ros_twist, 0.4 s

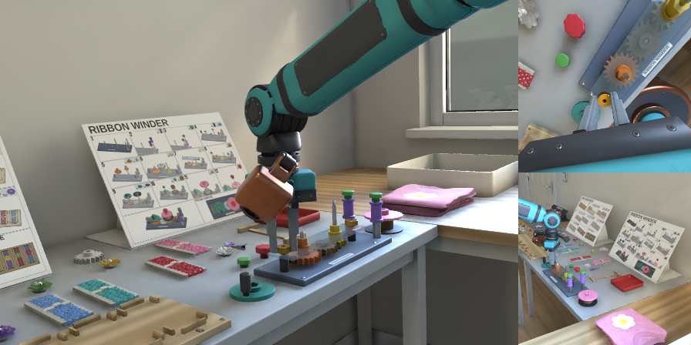R 552 -82 59, 0 0 -100, -61 -79 0, 22. Camera -60 538 311, 72 -68 -15, -69 -72 -6

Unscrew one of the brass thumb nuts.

twist: {linear: {x: 0.000, y: 0.000, z: 0.000}, angular: {x: 0.00, y: 0.00, z: 0.10}}
gripper: {position: 0.035}
